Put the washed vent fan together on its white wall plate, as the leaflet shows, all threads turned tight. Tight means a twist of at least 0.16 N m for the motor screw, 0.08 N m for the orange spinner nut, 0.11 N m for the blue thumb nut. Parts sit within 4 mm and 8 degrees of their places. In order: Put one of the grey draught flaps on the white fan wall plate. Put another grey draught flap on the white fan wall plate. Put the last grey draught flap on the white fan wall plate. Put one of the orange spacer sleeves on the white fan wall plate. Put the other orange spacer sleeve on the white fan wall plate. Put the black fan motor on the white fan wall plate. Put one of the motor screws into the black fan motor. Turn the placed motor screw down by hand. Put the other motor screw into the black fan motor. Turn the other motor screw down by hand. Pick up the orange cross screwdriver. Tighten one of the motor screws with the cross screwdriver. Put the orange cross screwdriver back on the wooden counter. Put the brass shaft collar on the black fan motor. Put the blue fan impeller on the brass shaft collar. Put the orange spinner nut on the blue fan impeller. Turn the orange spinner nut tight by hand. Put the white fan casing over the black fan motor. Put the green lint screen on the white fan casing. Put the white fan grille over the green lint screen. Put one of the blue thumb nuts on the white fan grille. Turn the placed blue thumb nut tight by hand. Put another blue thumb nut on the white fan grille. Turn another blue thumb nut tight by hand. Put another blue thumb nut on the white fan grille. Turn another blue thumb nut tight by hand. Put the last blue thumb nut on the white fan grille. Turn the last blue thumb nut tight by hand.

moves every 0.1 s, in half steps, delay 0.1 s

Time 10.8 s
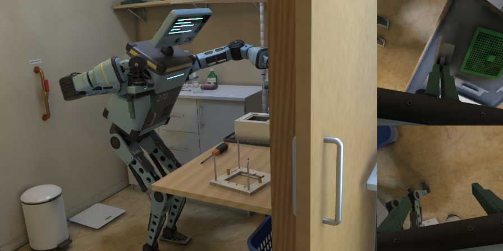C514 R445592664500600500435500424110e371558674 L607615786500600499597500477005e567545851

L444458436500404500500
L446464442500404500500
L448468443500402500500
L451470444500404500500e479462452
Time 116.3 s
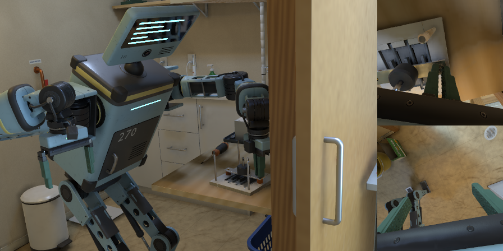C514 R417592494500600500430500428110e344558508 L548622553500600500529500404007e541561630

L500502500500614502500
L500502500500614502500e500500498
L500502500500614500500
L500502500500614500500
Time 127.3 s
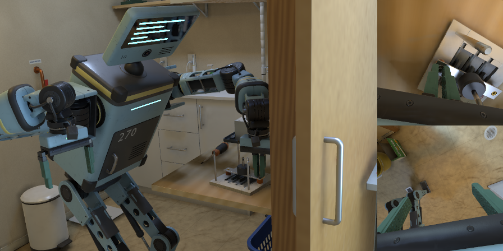C514 R417592494500600500430500428110e344558508 L548622553500600500411500546007e539554629

L500500500500526500500
L500500500500570500500
L500502500500602500500
L500502500500612500500
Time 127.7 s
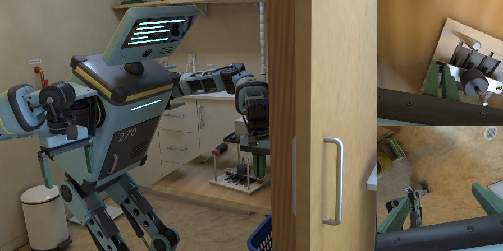C514 R417592494500600500430500428110e344558508 L548622553500600500425500566007e539554629

L500502500500614502500
L500502500500616502500
L500502500500614500500
L500502500500614500500e500502502
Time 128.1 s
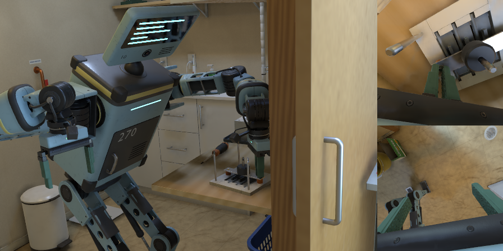C514 R417592494500600500430500428110e344558508 L548622553500600500509500600007e540557629

L500502500500614500500
L500502500500614502500
L500502500500616502500
L500502500500614500500
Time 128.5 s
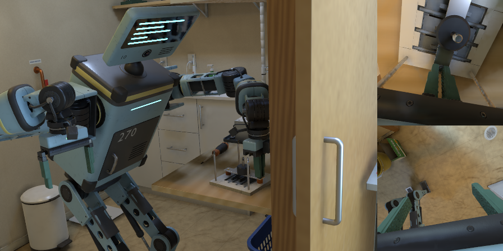C514 R417592494500600500430500428110e344559508 L548622553500600500574500567007e540558629

L500502500500614500500
L500502500500614502500
L500502500500614502500
L500502500500614502500
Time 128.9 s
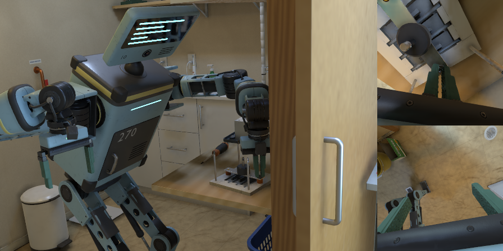C514 R417592494500600500430500428110e344559508 L548622553500600500599500490007e541560630

L500502500500614502500
L500502500500616502500e500502500
L500502500500616502500
L500502500500614500500
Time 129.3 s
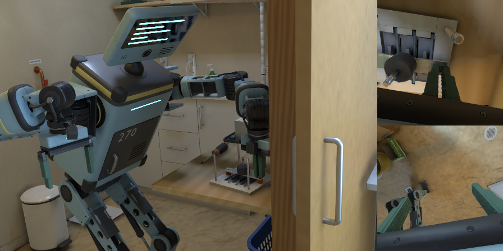C514 R417592494500600500430500428110e344559508 L548622553500600500549500413007e541561630

L500502500500614500500
L500502500500614502500
L500502500500616502500
L500502500500614502500
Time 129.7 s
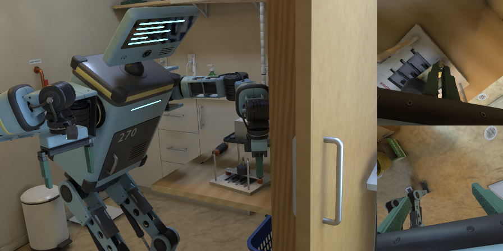C514 R417592494500600500430500428110e344559508 L548622553500600500477500403007e541562630

L500502500500616502500
L500500500500614500500e500498500
L500500500500588500500
L500500500500544500500
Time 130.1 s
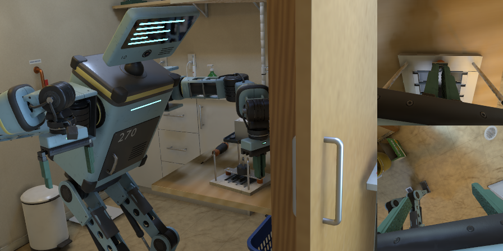C514 R417592494500600500430500428110e344558508 L548622553500600500408500460007e541563630

hold
hold
L500500500500500500510
L500500500500500500507
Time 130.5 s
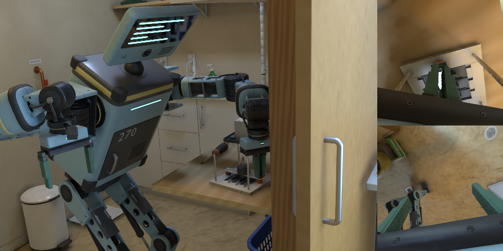C514 R417592494500600500430500428110e344558508 L548622553500600500404500471007e541563630

hold
hold
L500500500500492500500
L500498500500452500500
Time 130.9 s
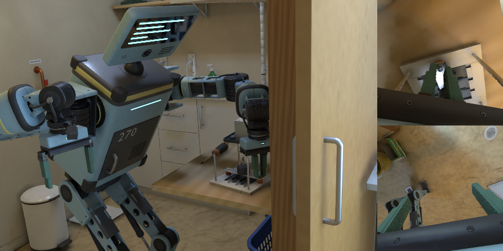C514 R417592494500600500430500428110e344558508 L548622553500600500404500471014e541563630

L500496500500410500500
L500496500500390500500
L500498500500386500500
L500500500500386500500
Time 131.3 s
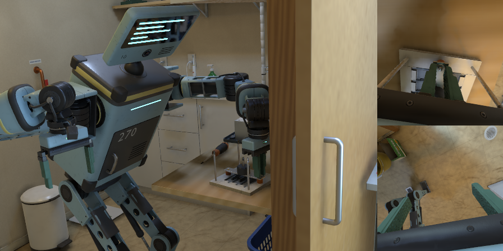C514 R417592494500600500430500428110e344558508 L548622553500600500442500418014e541562630

L500500500500386498500e500492498
L500500500500386498500
L500500500500386500500
L500500500500384500500
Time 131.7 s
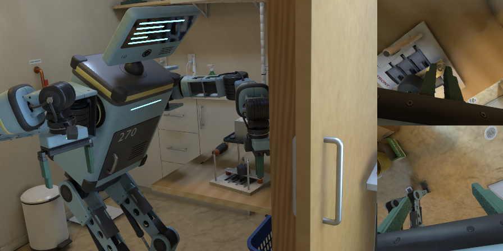C514 R417592494500600500430500428110e344558508 L548622553500600500522500402014e541561630

L500500500500384500500
L500500500500386498500e499486502
L500500500500386498500
L500500498500386498500
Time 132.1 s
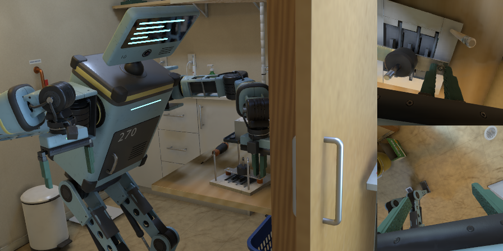C514 R417592494500600500430500428110e344558508 L548622553500600500588500452014e541559630

L500502500500386500500
L500500500500386500500
L500500500500384500500
L500500500500384498500
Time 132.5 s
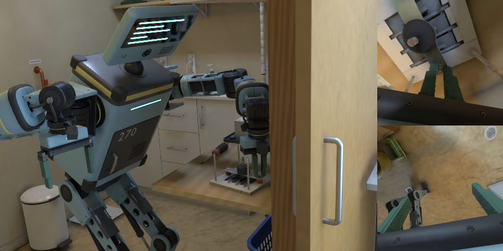C514 R417592494500600500430500428110e344558508 L548622553500600500597500524014e540559630

L500500500500386498500
L500500500500388500500e498488499
L500498500500386500500
L500498500500386500500
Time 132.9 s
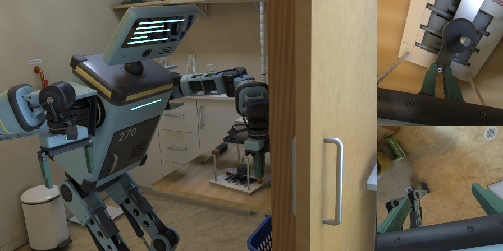C514 R417592494500600500430500428110e344558508 L548622553500600500537500593014e540557629

L500500500500384500500
L500502500500384498500
L500502500500386498500
L500502500500386500500
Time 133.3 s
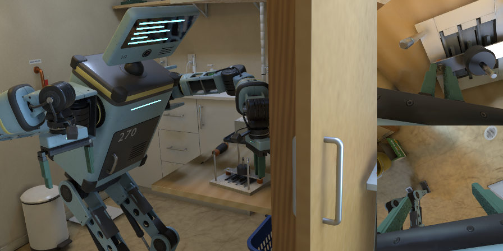C514 R417592494500600500430500428110e344558508 L548622553500600500464500593014e540555629

L500502500500394500486
L500502500500434500500e497490495
L500500500500474500500
hold
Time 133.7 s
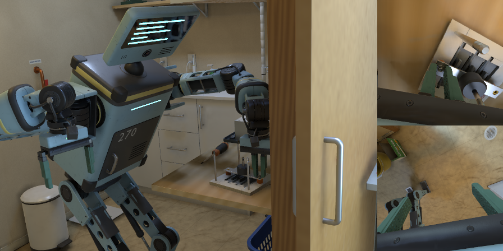C514 R417592494500600500430500428110e344559508 L548622553500600500412500547014e539553629

hold
hold
hold
hold
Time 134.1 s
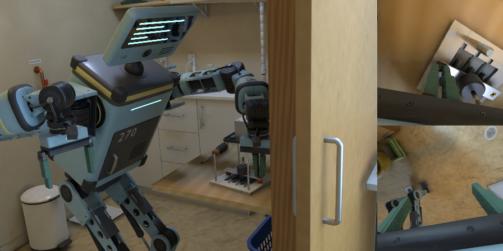C514 R417592494500600500430500428110e344559508 L548622553500600500411500546007e539553629

L500500500500508500500
L500502500500548500500
L500502500500590500500
L500502500500610502500
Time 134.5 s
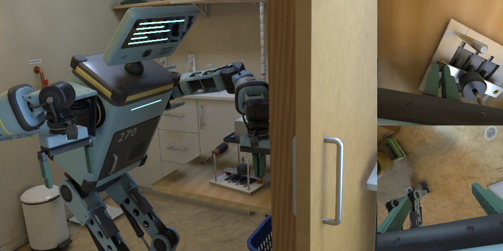C514 R417592494500600500430500428110e344559508 L548622553500600500425500566007e539554629

L500502500500612502500
L500502500500614500500
L500502500500616500500
L500502500500614500500
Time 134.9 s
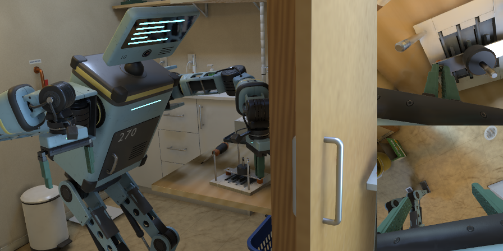C514 R417592494500600500430500428110e344559508 L548622553500600500488500599007e540556629

L500502500500614500500
L500502500500614500500
L500502500500614502500e500504500
L500502500500614502500
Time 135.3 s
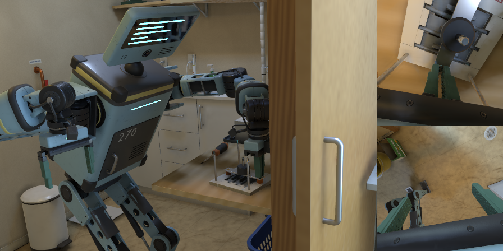C514 R417592494500600500430500428110e344559508 L548622553500600500566500575007e540558630

L500502500500614500500
L500502500500614500500
L500502500500616502500
L500502500500614502500
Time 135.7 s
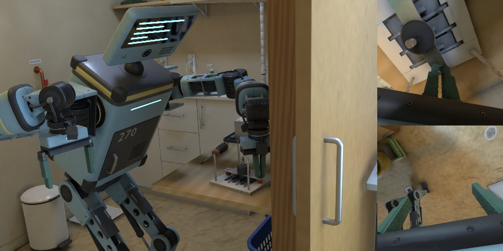C514 R417592494500600500430500428110e344558508 L548622553500600500599500490007e541560630

L500502500500614502500
L500502500500614502500
L500502500500614502500
L500502500500614500500e500498502
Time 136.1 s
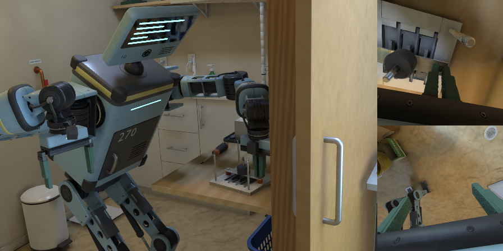C514 R417592494500600500430500428110e344558508 L548622553500600500567500425007e541561630

L500502500500616500500
L500502500500616502500
L500502500500614502500
L500502500500614502500
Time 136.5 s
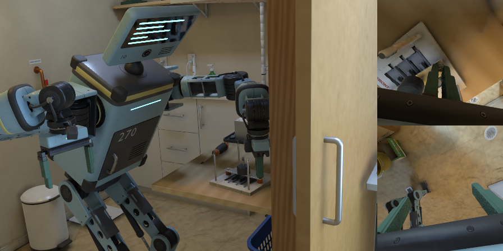C514 R417592494500600500430500428110e344558508 L548622553500600500478500403007e541562630

L500502500500606500500
L500502500500568500500
hold
hold
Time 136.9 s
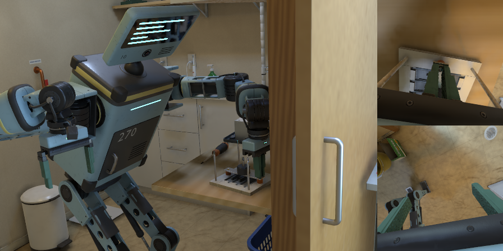C514 R417592494500600500430500428110e344558508 L548622553500600500427500432008e541563630

L500502500500500500500
L500502500500500500510
L500502500500500500506
hold
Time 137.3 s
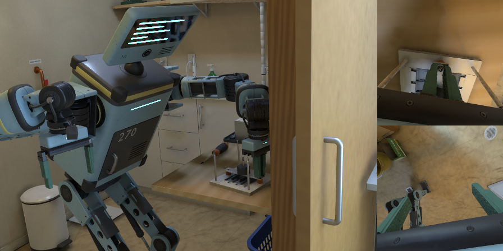C514 R417592494500600500430500428110e344558508 L548623553500600500425500433016e541563630

hold
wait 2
L500492500
L499482504
L500468533500498500500
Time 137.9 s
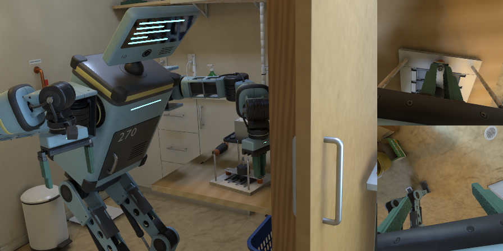C514 R417592494500600500430500428110e344558508 L548622553500600500425500433014e541563630

L500458566500496500500
L503456594500494500500
L503458609500494502500e538468610
L502464613500492502500
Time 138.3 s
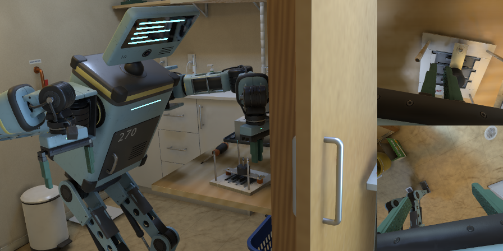C514 R417592494500600500430500428110e344558508 L548613568500600499428500431014e547558643

L501466615500490502500
L501468617502490501500
L501470617502490501500
L501472615500490502500e497490610
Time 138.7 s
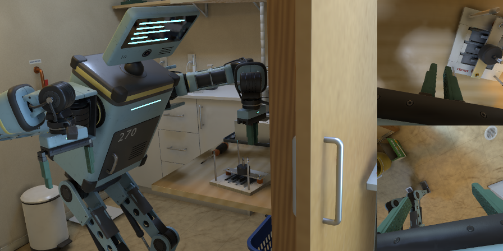C514 R417592494500600500430500428110e344558508 L548606593500600499432500427014e552553668

L501472617500490502500e489488616
L502472619502488500500
L501472617502488500500
L501476617500490502500
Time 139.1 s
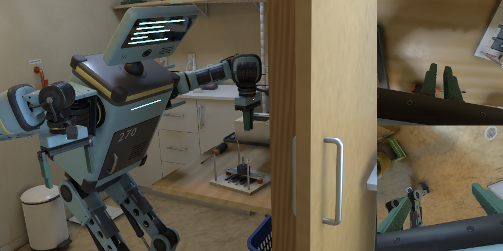C514 R417592494500600500430500428110e344558508 L549600618501600499438500421014e550551692

L503476617500492502500
L503480617502492501500
L503486615502494501500
L502500603502496500500
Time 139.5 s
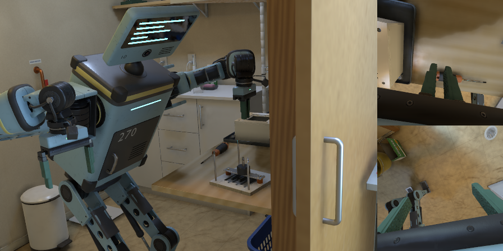C514 R417592494500600500430500428110e344558508 L549595643500600499443500418014e541555716

L500510582500496500500
L500510548
hold
hold
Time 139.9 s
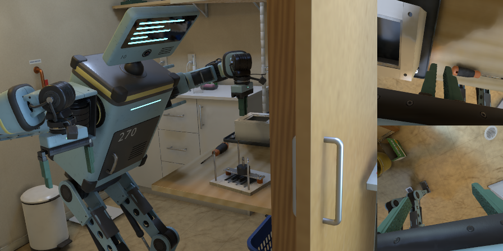C514 R417592494500600500430500428110e344558508 L549597657500600499445499416014e531560730

hold
B500500501
B498501511
B495501528
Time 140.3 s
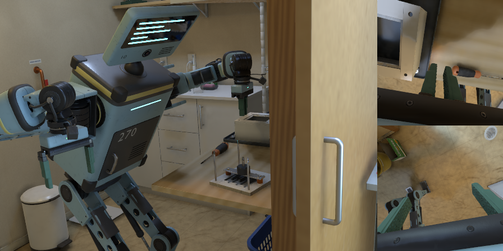C514 R417592494500600500431500428110e344558508 L549597657500600500445500416014e531560730

B493501545
B492501552
B492502550
B494502537
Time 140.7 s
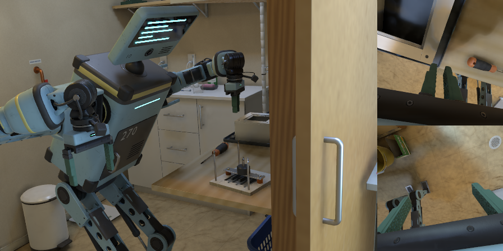C514 R433592497500600500441500420110e357558502 L542597676500600500457500410014e518560744

B498501517
hold
L501500498
hold
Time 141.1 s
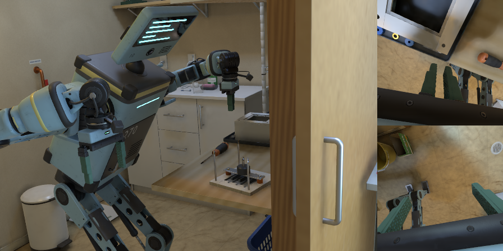C514 R439592498500600500444500417110e364558499 L540597682500600500461500408014e509560752

hold
hold
hold
L500530498
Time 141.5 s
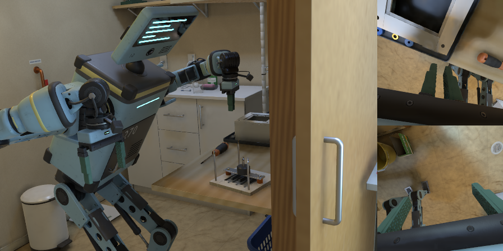C514 R439592498500600500444500417110e364558499 L540597683500600500461500408014e509560752

L498554499
L498542500
hold
L500500498
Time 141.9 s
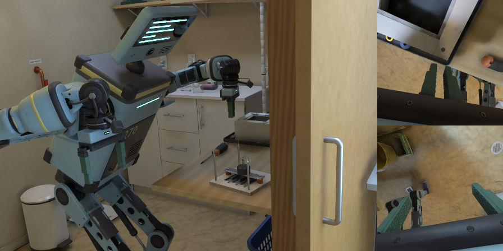C514 R439592498500600500444500417110e364558499 L540604683500600500461500408014e508562752

hold
L500500500
hold
L500510500
L500526500
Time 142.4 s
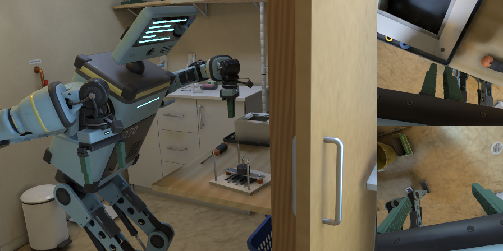C514 R439592498500600500444500417110e364558499 L539604682500600500461500408014e508562752

L499542502
L499554502
L500558500
L500552500
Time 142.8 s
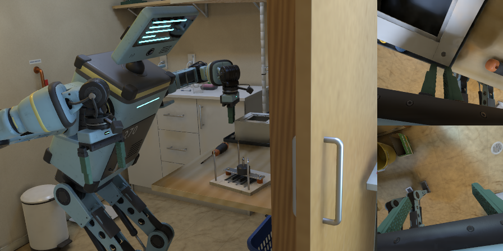C514 R439592498500600500444500417110e364558499 L539614683500600500461500408014e507564753

L500536500
L500516500
hold
hold
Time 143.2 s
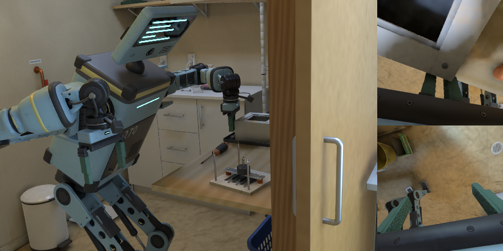C514 R439592498500600500444500417110e364558499 L540620683500600500461500408014e507565753

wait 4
L500500498
hold
hold
hold
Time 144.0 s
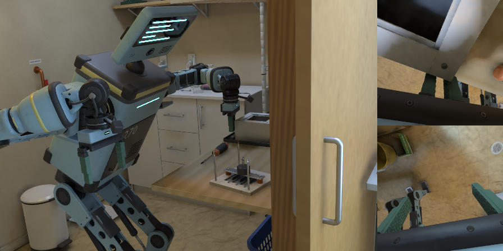C514 R439592498500600500444500417110e364558499 L539620682500600499461500408014e507565753

L500514500
L500526500
L500530502
L500526502
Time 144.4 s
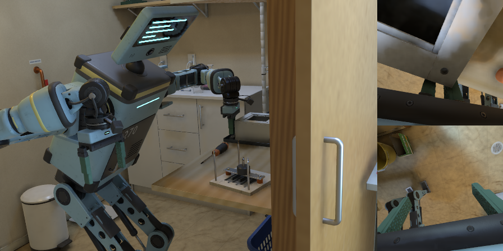C514 R439592498500600500444500417110e364558499 L540625682500600500461500408014e507566753

L500514500
hold
L500502500502500500486
hold
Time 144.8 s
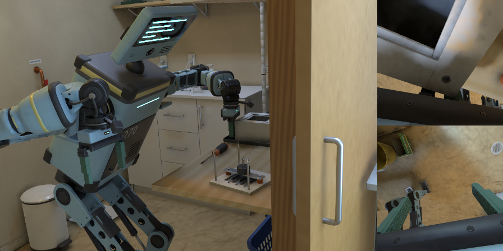C514 R439592498500600500444500417110e364558499 L540626682500600500461500408014e508566753

hold
hold
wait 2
L500486500
L500466500
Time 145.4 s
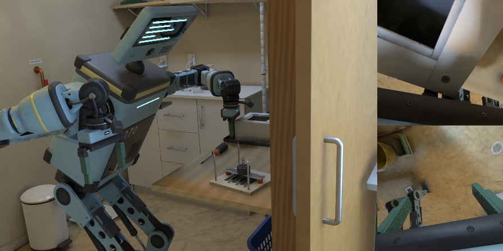C514 R439592498500600500444500417110e364558499 L540625682500600500461500408007e508566753

L500434500
L500410498500496500500
Re500502500 L499392488500474500500e514470488
L499392473500448502500
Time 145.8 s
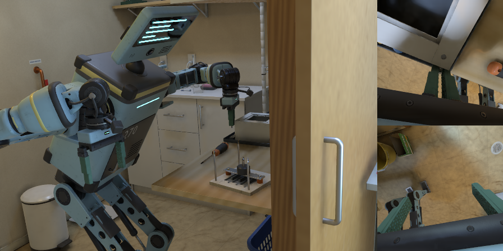C514 R439592498500600500444500417110e364558499 L539611682501600500464500407007e508564753

L495420448500428502500
L491456426500416502500
L489482416502408500500e557468440
L489500418500408500500
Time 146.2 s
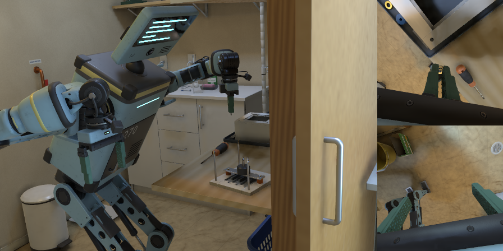C514 R439592498500600500444500417110e365559499 L538596668500600501527501404007e520555741

L488508421500406498500
L489508424500406498500
L490508428500406500500e537480441
L490508430500406500500e531474443
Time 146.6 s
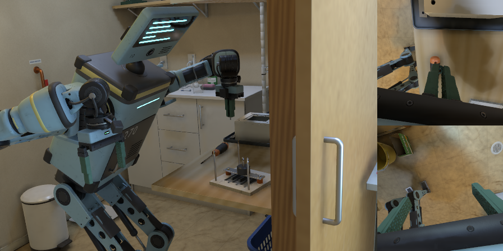C514 R439592498500600500444500417110e365559499 L535597651500600500582501442007e529551728

L491508432500406498500
L491508434500406498500
L491508434500406498500
L491508434500406500500e519480435
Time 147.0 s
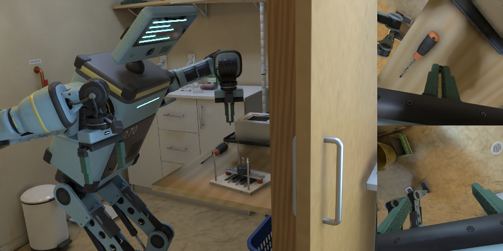C514 R439592498500600500444500417110e365559499 L533599637500600500600500509007e535547714

L491506434500406500500e515476436
L492504436500408498500e511478439
L490506437500408498500e508480436
L489508435500406498500
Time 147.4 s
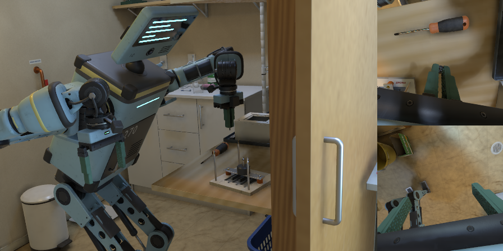C514 R439592498500600500444500417110e365559499 L531600623500600500572500570007e537542700

L491508432500406500500
L492508430500408500500
L490508428500406498500e496480427
L489508426500406498500e491478424
